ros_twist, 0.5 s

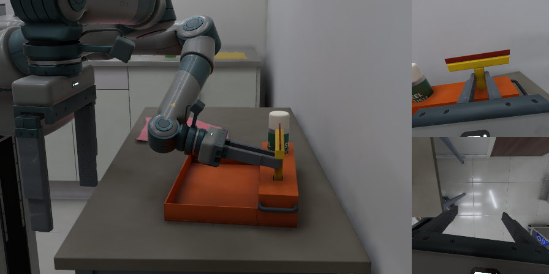R 464 -670 232, 0 0 -100, 0 -100 0, 128. L 710 -159 118, 98 6 -21, 6 -100 0, 26. Base. Camera 757 -1241 504, -18 94 -30, 98 18 0

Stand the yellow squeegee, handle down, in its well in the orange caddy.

right_twist: {linear: {x: 0.000, y: 0.000, z: 0.000}, angular: {x: 0.00, y: 0.00, z: 0.00}}
right_gripper: {position: 0.128}
left_twist: {linear: {x: 0.000, y: -0.001, z: -0.001}, angular: {x: 0.00, y: 0.00, z: 0.00}}
left_gripper: {position: 0.052}
cmd_vel: {linear: {x: 0.000, y: 0.000}, angular: {z: 0.000}}
